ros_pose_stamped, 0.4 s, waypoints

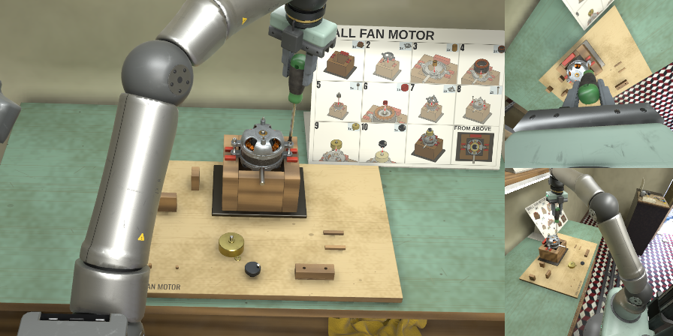R 565 -293 323, 6 1 -100, -57 -82 -4, 32. Base. Camera -701 -164 1191, 76 -3 -65, -1 -100 4
pose: {position: {x: 0.5648, y: -0.2932, z: 0.3228}, orientation: {x: -0.954, y: 0.299, z: -0.026, w: 0.013}}
gripper: {position: 0.0323}
base: {forward: 0.0000, left: 0.0000, turn_left: 0.000}

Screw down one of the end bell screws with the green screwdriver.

pose: {position: {x: 0.5656, y: -0.2926, z: 0.3188}, orientation: {x: -0.722, y: 0.692, z: -0.020, w: 0.019}}
gripper: {position: 0.0224}
base: {forward: 0.0000, left: 0.0002, turn_left: 0.000}
